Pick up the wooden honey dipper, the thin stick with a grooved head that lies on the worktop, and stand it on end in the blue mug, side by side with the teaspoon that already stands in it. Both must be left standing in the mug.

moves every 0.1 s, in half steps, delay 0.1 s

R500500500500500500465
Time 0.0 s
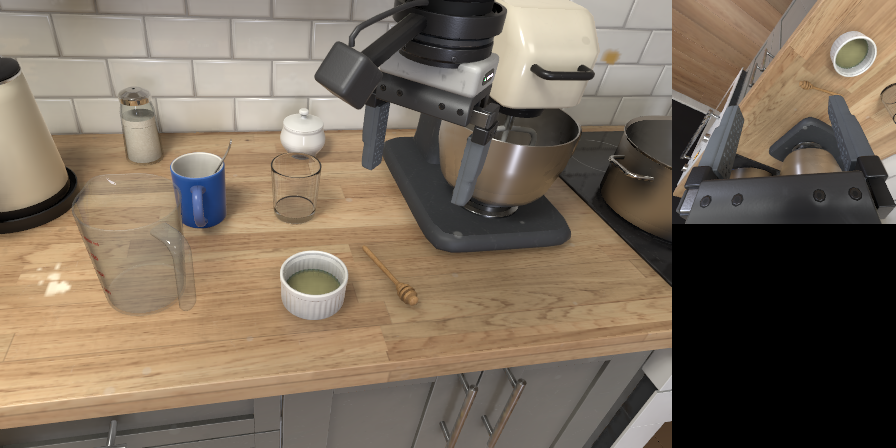C537 R523550332500600500417500555068

R500506510500506500500
R500516523499514498500
R499532548500526497500
R498548574499540496500
R497562592499552496500
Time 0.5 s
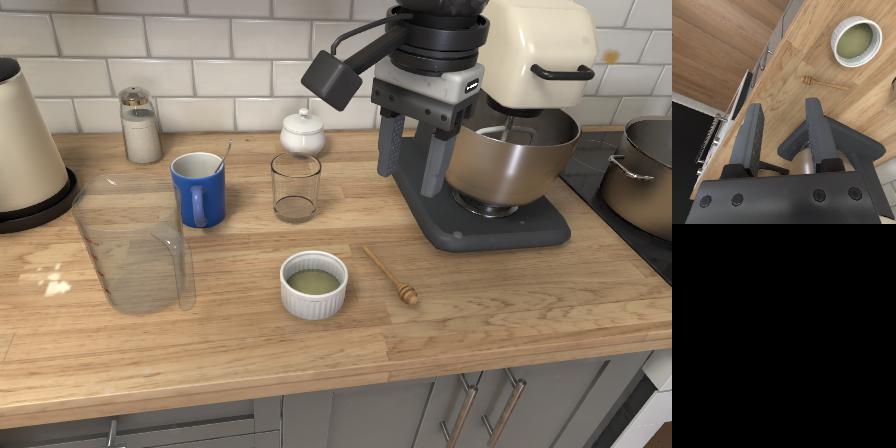C537 R522556342502600499429502570033

R499568601501560494500
R497572605500564493500
R497572605500566493500
R498574604500568493500
R500574603501570492500
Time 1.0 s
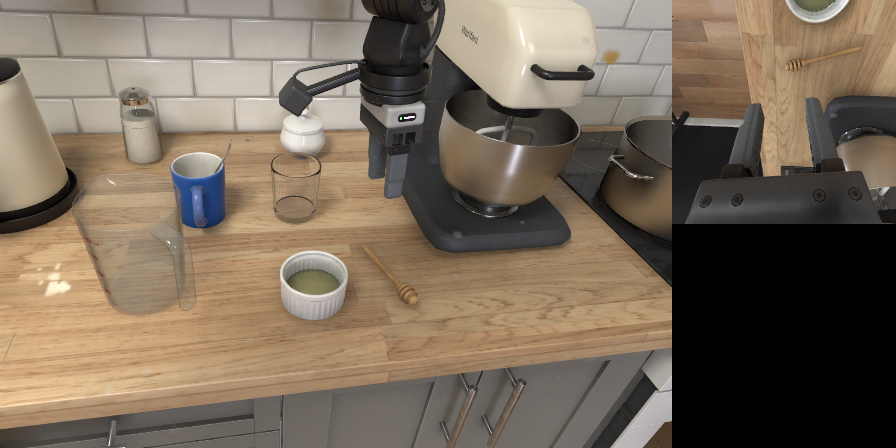C537 R522573367506600496473505596033

R499576598501572492500
R498576594501576492500
R500574583500578493500
R500570573500578493500
R502566559501580492500
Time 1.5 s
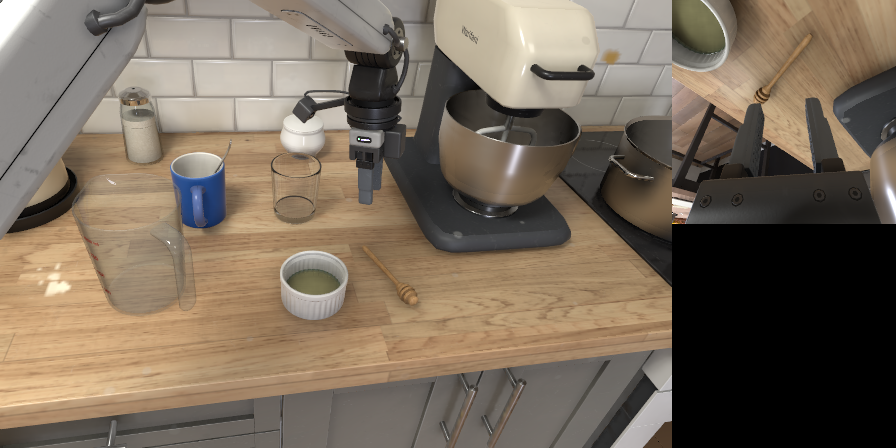C537 R522593391509599490540506592033

R503562543501580492500
R505552526501572492500
R504540512500562493500
R504528502501548494500
R502518496500534497500
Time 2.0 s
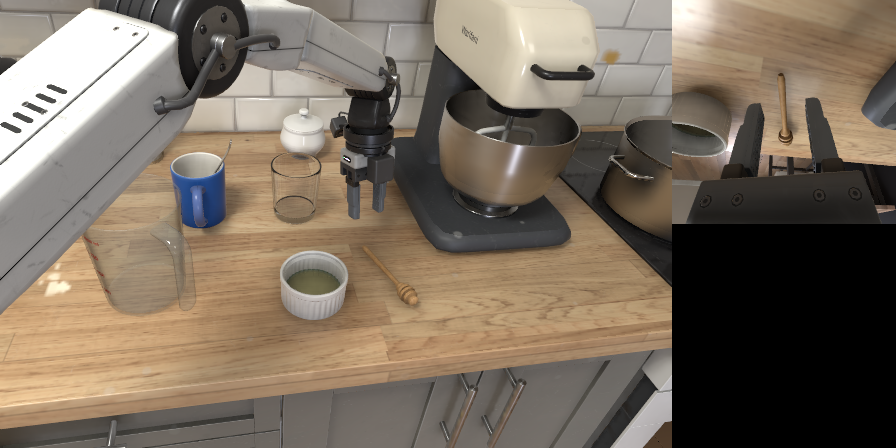C537 R522608400508598484589501546033

R502510496500518500500
R502504499500506500500
hold
hold
R500502497
R503512490
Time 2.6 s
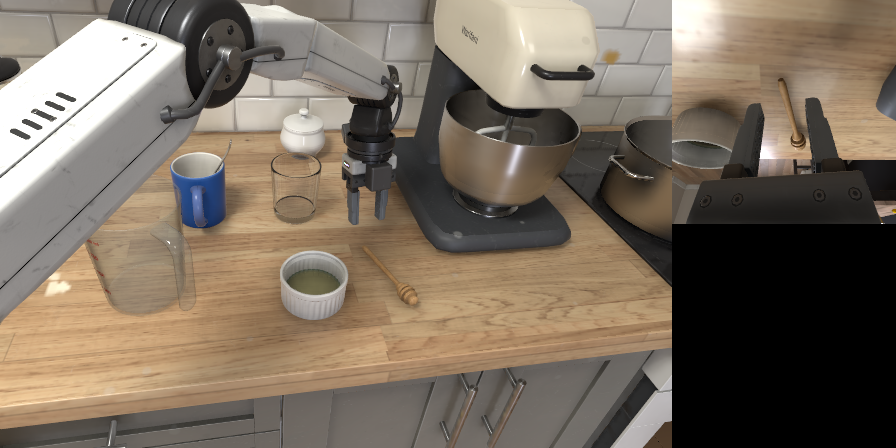C537 R523609399507598484592500539033

R505524484
R509536473500502500500
R513544468
R511540474
R505530486
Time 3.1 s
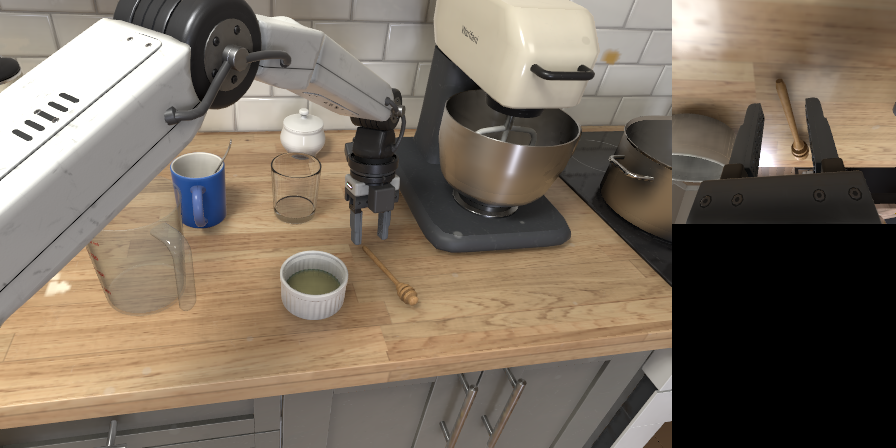C537 R525617393507598484592500538033

R502518493
hold
R500502500
hold
R500500500
hold
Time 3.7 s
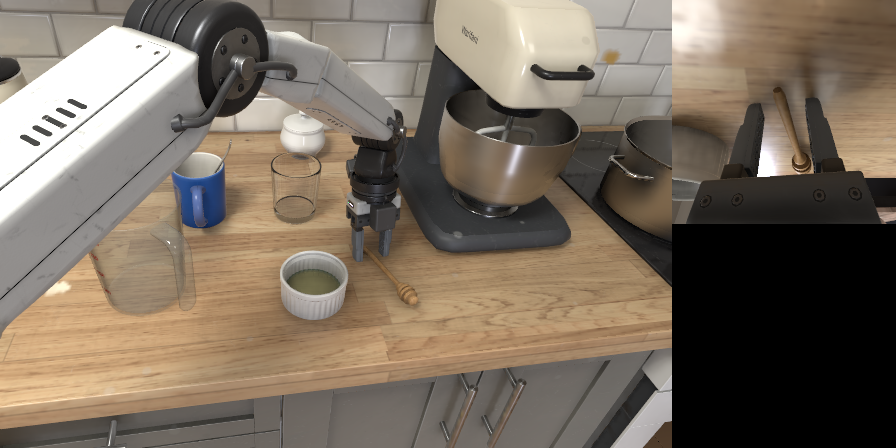C537 R525621392507598484592500538033

R500500500500500500467
hold
hold
hold
hold
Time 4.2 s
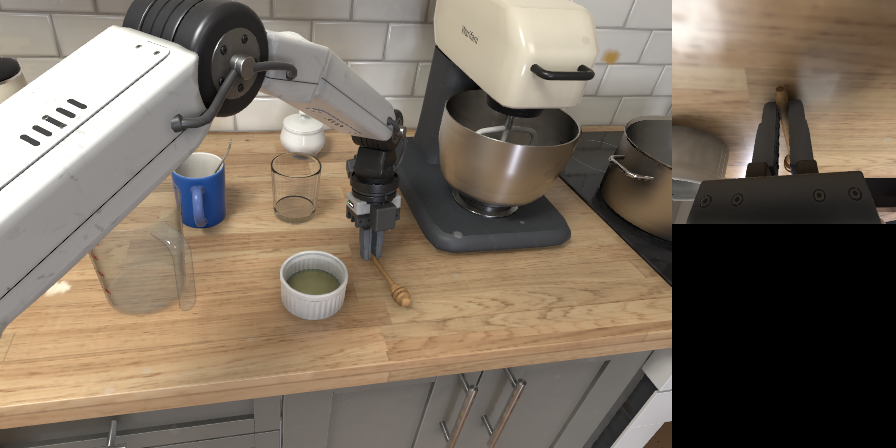C537 R525621392507598484592500538007

hold
R500490500
R497474500
R488446504505498504500
R475420506512494509500
R457402513523488518500
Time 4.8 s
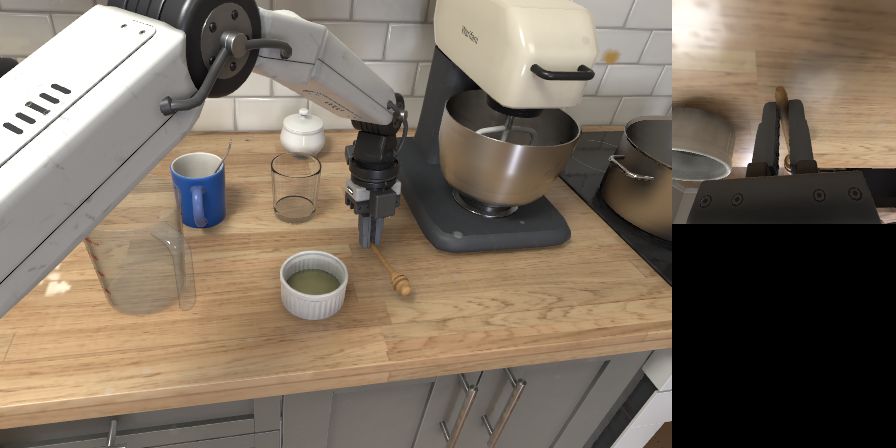C537 R524612393505599487592501539007

R439396516532482526500
R424398519539478531500
R414404522541476531500
R402412524544476535500
R398418524545476536500
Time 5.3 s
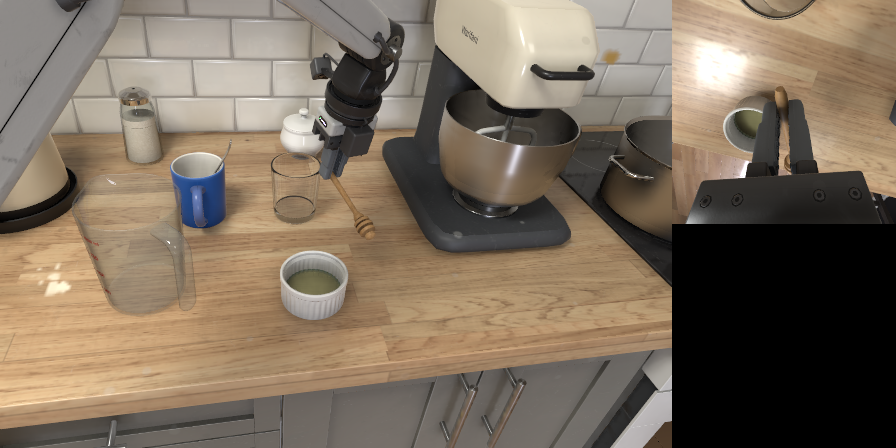C537 R505586397480596517582507557007

R392422526546474538500
R386428526549472538500
R381436525553472540500
R381444525554470542500
R386458521554470542500
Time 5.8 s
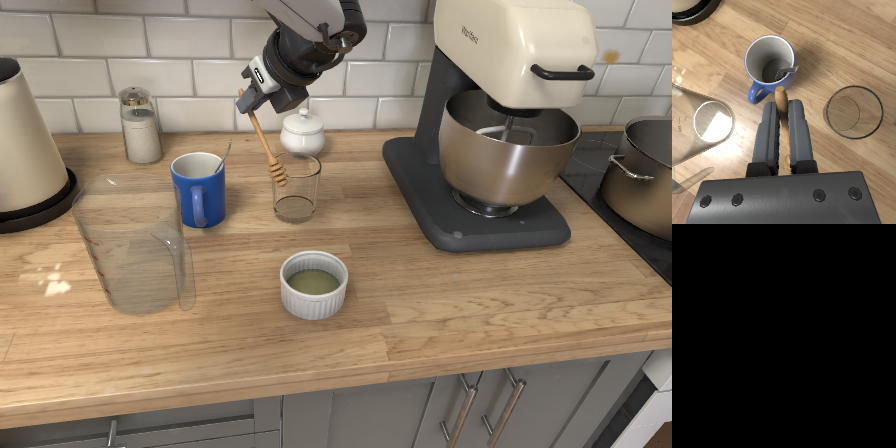C537 R475567404443568546564502577007

R396472518554470542500
R418490514549474538500
R443504511540478533500
R468514504526486521500
R486516501516492511500
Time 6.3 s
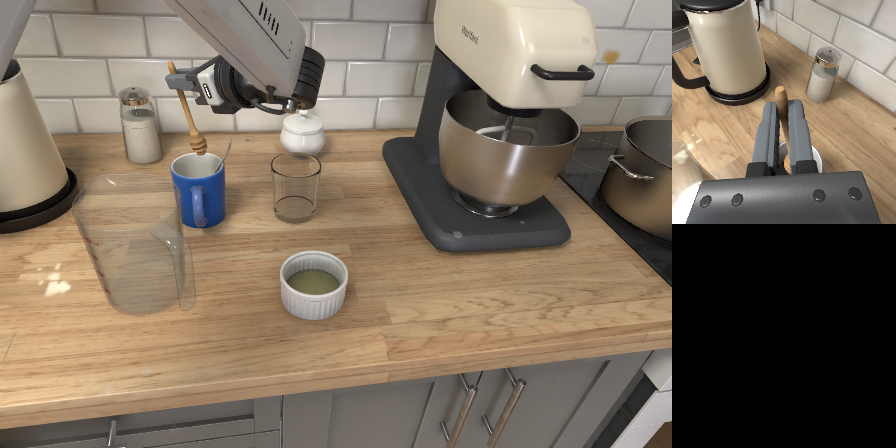C537 R453563408416523549546485587007

R494512499
hold
hold
R500512500
R497526500
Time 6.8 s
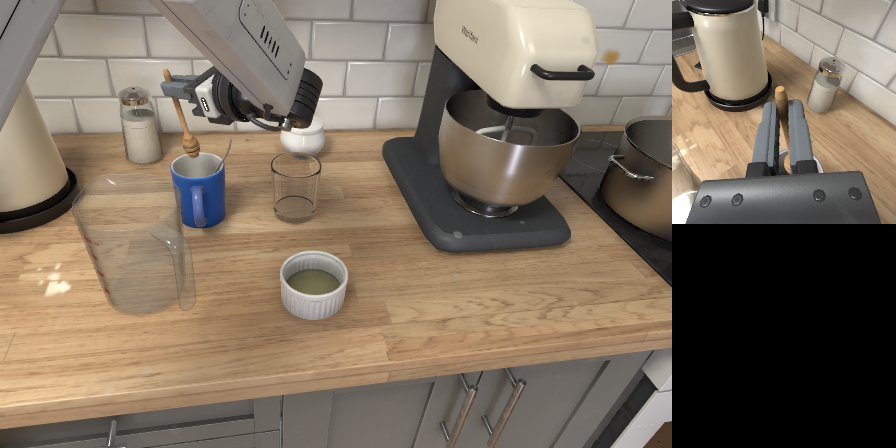C537 R452565408414518548545482587007

R496546498
R495562496
R496572495
R496572495
R496562498
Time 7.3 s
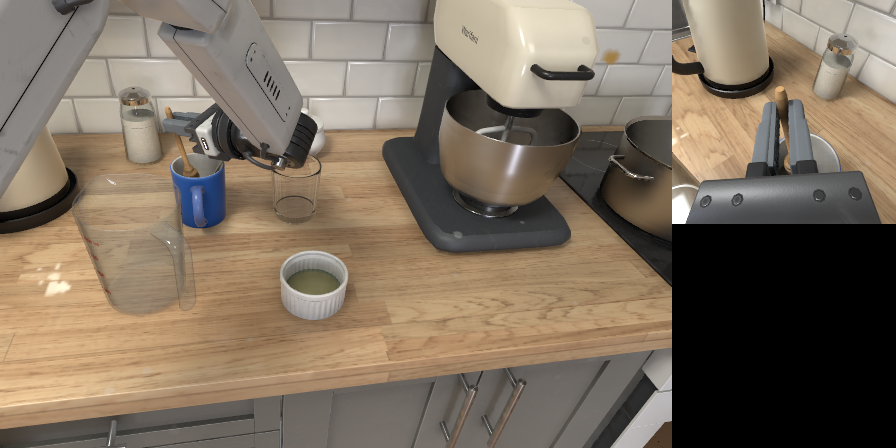C537 R451582407414518548545482587007

R497548500
R499532498
R499520498
R500512500
R500508500
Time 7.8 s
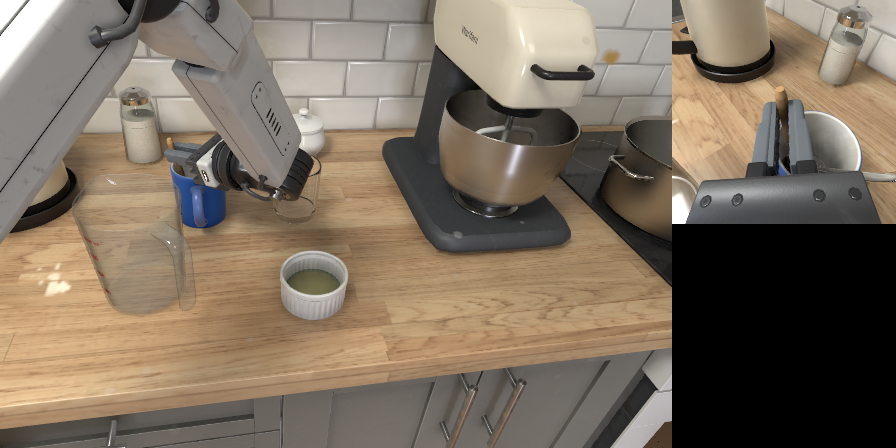C537 R450590406414518548545482588007

hold
hold
hold
R500500500500498500537
hold
hold
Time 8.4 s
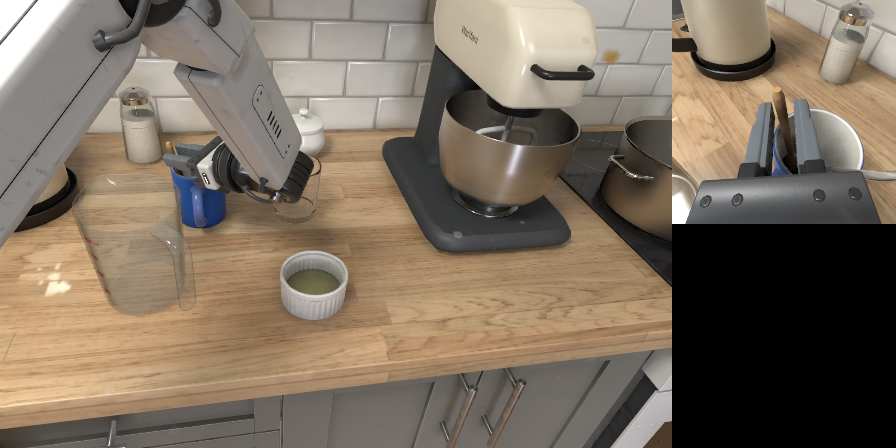C537 R450590406414518547544482588037

hold
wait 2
R503498498
R512496493
R525490486
R537480479
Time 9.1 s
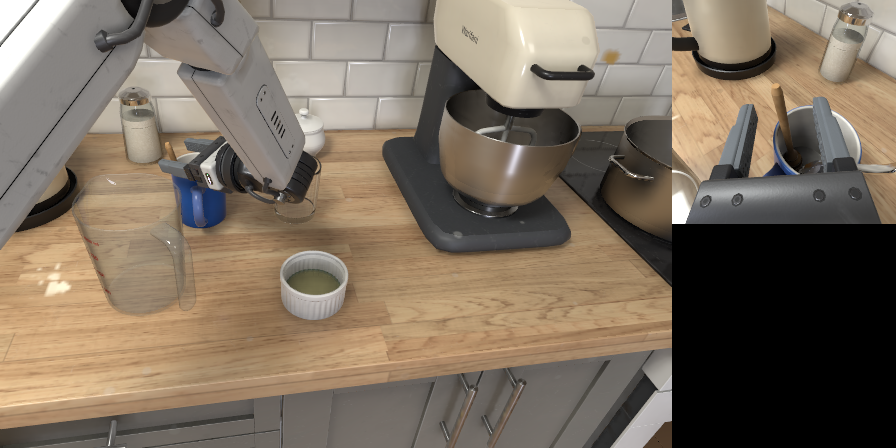C537 R452590405414518547544482588044

R548464474
R553446470
R551434471
R544430475
R531440481
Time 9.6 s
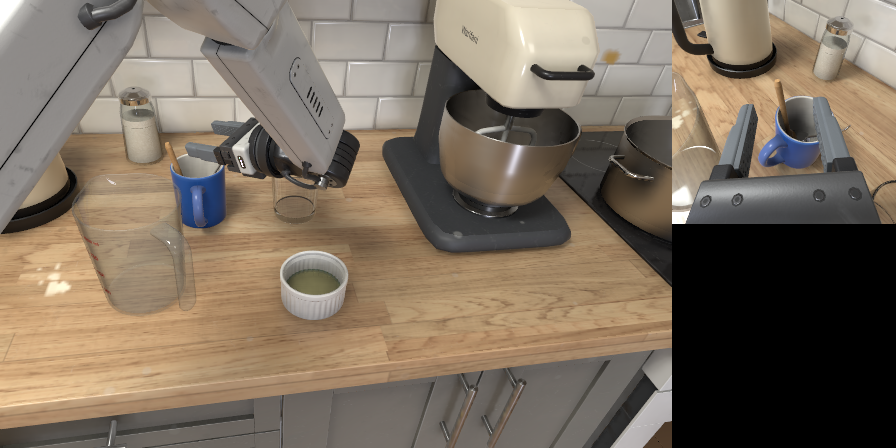C537 R466575398414519547544482588044

R520458490
R511476494
R504490499
hold
hold
